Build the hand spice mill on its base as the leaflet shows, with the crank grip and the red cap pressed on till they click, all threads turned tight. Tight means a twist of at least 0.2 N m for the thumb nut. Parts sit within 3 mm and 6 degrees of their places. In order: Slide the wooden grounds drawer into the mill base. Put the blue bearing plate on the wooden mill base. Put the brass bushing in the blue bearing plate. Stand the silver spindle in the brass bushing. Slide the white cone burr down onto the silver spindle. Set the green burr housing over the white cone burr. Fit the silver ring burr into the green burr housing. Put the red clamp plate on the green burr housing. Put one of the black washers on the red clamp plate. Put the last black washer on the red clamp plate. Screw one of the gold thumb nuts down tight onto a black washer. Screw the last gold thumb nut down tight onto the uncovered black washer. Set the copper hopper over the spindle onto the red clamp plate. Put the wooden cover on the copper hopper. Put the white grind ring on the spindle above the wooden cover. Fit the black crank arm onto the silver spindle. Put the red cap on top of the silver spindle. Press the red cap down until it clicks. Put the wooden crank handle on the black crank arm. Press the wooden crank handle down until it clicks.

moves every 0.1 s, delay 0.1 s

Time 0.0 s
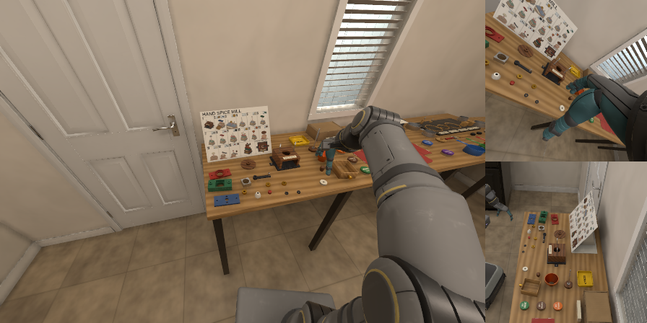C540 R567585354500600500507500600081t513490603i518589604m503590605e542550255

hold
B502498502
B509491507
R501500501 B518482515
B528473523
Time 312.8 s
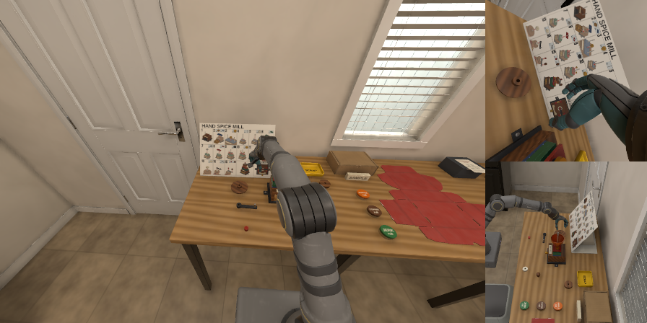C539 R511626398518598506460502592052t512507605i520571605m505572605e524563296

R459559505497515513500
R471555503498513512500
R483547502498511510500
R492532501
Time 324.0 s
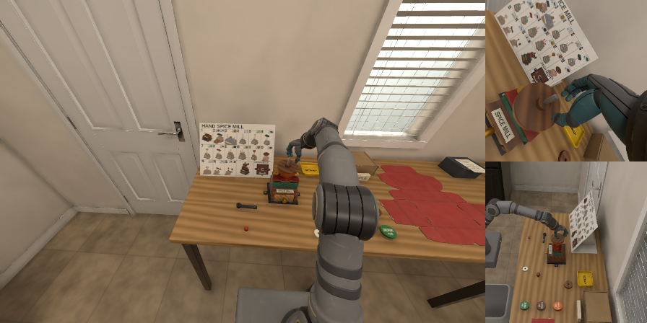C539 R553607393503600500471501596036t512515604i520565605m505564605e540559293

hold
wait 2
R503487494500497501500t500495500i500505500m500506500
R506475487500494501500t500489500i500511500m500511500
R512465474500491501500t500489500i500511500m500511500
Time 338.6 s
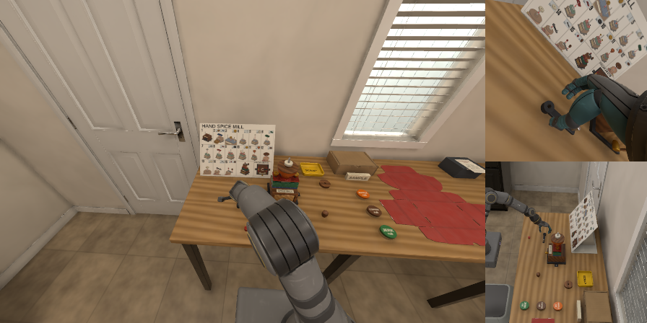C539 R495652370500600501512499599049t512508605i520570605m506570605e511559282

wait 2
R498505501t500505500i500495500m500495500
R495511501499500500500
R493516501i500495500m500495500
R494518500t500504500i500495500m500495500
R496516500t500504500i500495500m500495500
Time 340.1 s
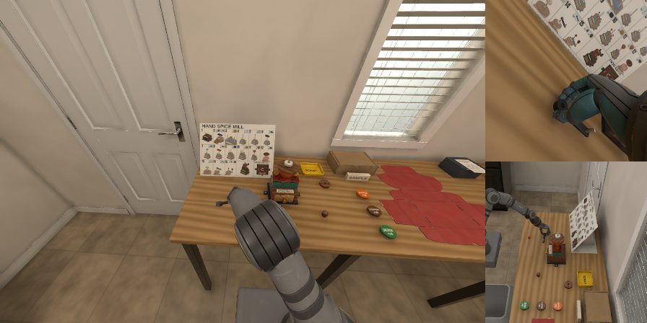C539 R492660370500600500512500599020t513521605i520553605m506554606e506563285

Rt501509498i499497499m500496498
Rt502518495i498494498m499493497
hold
Rt501515495m500492497
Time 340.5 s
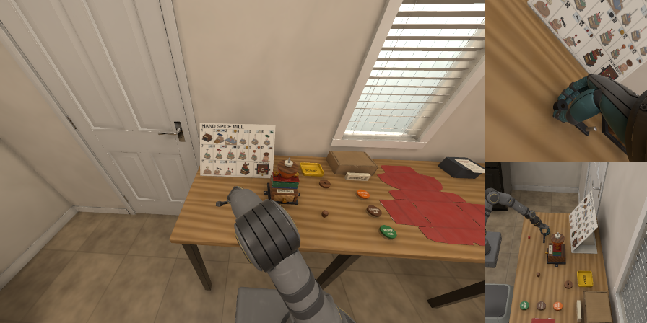C539 R492660370500600500512500599016t513523605i520551605m505553605e506563285

Rt501515496i499493498m500491497
R501498500t500514496
R501491500
R502480500
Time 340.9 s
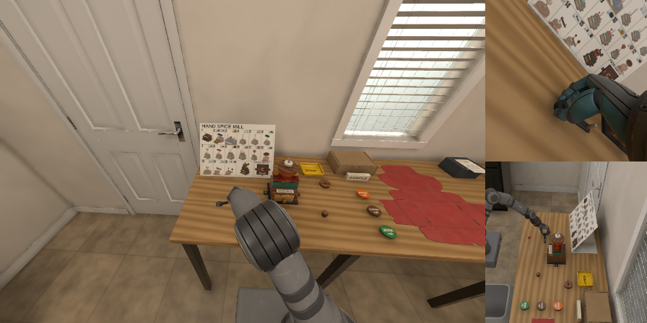C539 R492660370500600500512500599015t513524604i520551605m505553605e506563285

R505464501
R509450503
R517439506
R523433508
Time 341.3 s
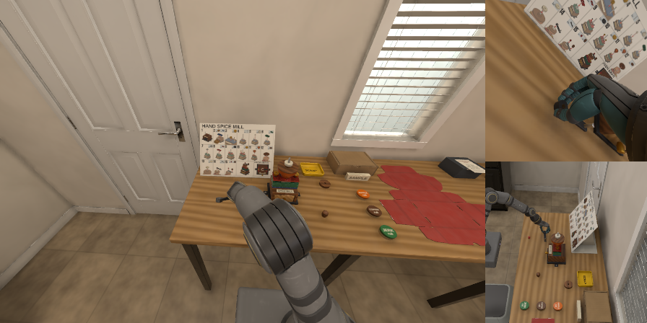C539 R493652370500600500512500599015t513524604i520550605m505553606e511560283

R531432511500499500500t501517494i499493497m500490495
R535432512500498500500t501519494i499492497m499489495
R540434514500496500500t502521492i498491496m499488494
R543436515500495500500i498492497m499488495
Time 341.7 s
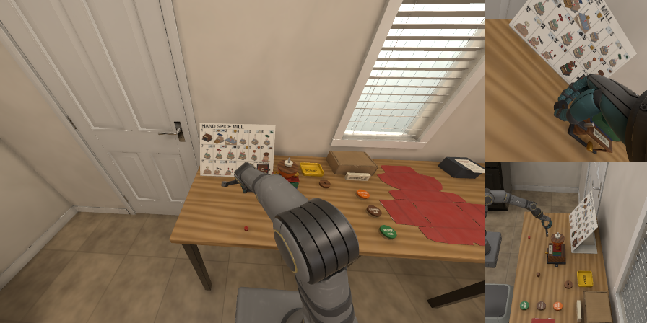C539 R501632373500600500511500599015t512524604i520550605m505553605e522554278

R547439516500494500500
R549441517500494500500
R551444518500494500500
R554446519500494499500
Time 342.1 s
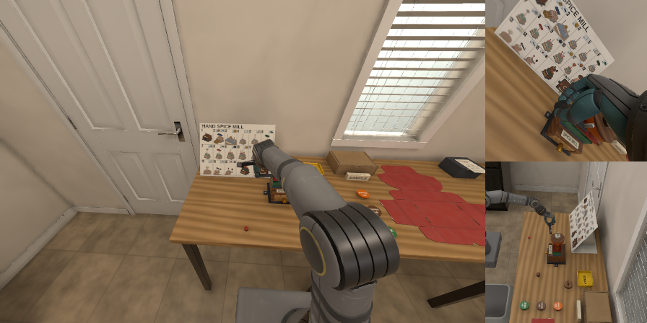C539 R514614378500600500506500600014t513525604i520550605m505553606e529551276

R557450520500494499500
R560456521500494499500
R562468521500494500500
R560482521500494500500
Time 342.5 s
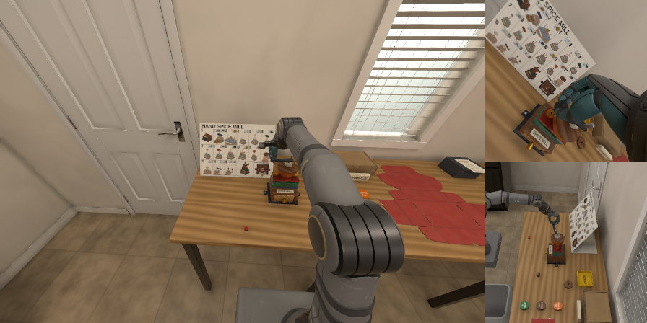C539 R530598384500600499500501600014t513525604i520550605m505553606e533552279

R548501516500495500500
R532515511500496500500
R517518506
Rt501520493m500487494
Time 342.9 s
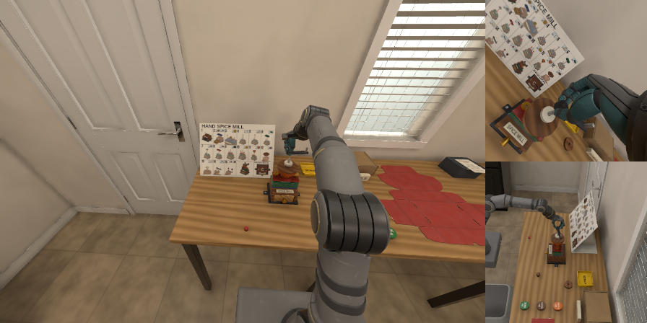C539 R545595389500600499494501600014t513525604i520550605m505553606e536555286

hold
Rt500514496i499495498m500490496
hold
hold
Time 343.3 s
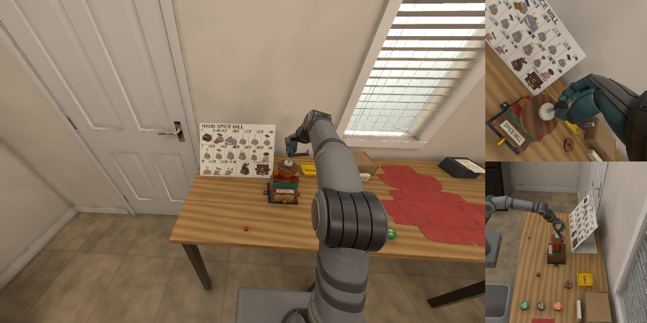C539 R547598390500600499493501600015t512525604i520550605m505553606e537555287

hold
hold
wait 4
R499500500501503497500
R498501500501508494500
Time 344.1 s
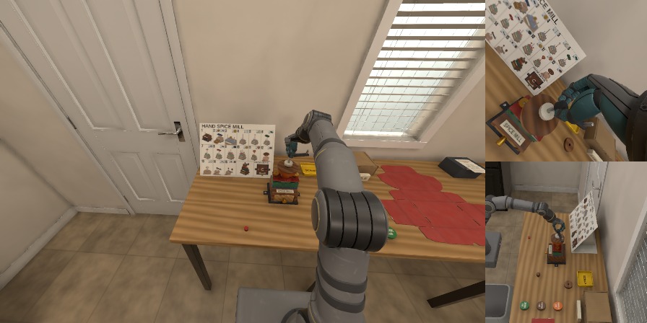C539 R547599390500600499493501600015t512524604i520550605m505553606e537555287

R497502500501512491500
R496503500500514490500
R497504500500512492500
R498504500
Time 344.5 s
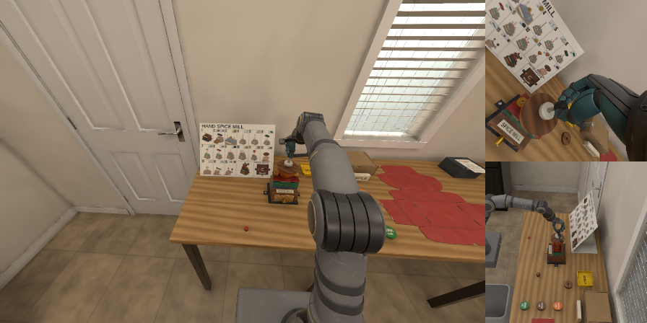C539 R547599389507600499503500600015t512524604i520550605m505553606e534555286

R499504500
R501505500
R501506500500502500500
R501507501500503500500t502515496
